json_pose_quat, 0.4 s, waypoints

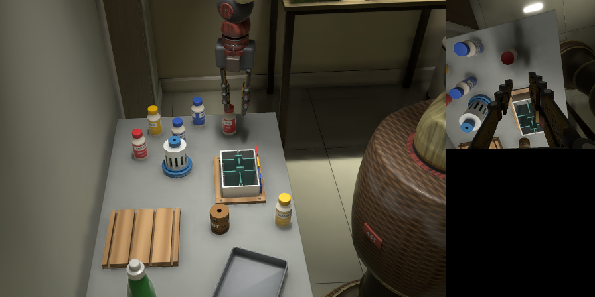R 315 -444 133, 0 0 -100, -82 57 0, 31. Base. Camera 797 497 914, -32 -68 -66, -90 44 -2
{"arm": {"position": [0.315, -0.444, 0.133], "rotation": [0.001, -0.464, 0.886, 0.002], "gripper": 0.031}, "base": [0.000, 0.000, 0.000]}

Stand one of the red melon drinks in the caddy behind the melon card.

{"arm": {"position": [0.310, -0.496, 0.129], "rotation": [-0.001, -0.435, 0.901, -0.002], "gripper": 0.042}}
